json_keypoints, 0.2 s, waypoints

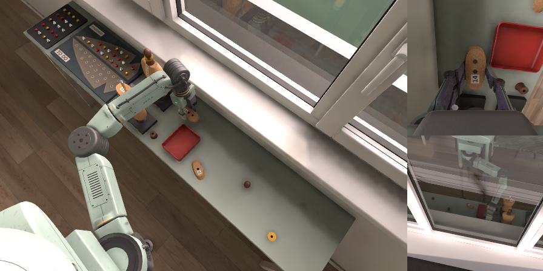R 710 298 75, 1 -10 -100, -98 -18 0, 44. Base. Camera 410 -127 1006, 27 30 -92, 71 -70 -2
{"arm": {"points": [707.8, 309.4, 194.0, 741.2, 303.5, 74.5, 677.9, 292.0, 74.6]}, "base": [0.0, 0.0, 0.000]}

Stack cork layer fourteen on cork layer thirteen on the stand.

{"arm": {"points": [701.4, 292.9, 209.3, 732.5, 286.4, 89.8, 673.8, 276.0, 89.9]}}
